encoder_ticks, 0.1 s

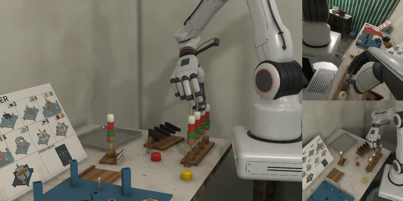R joints 52 16 112 -126 -107 85, 294 -225 181, -30 9 -95, 26 97 1, 25, tips 21 43 176, 34 89 178, 9 89 178, -14 57 93, -30 56 84. Torso joints 530. Base. Camera 278 1291 522, 13 -97 -21, -99 -13 0
2643,2235,3327,610,830,3020,25,21,43,176,34,89,178,9,89,178,-14,57,93,-30,56,84,530,0,0,2048

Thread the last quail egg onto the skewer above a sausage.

2643,2199,3302,653,747,3083,25,21,43,176,34,89,178,9,90,178,-14,57,93,-30,56,84,530,0,0,2048
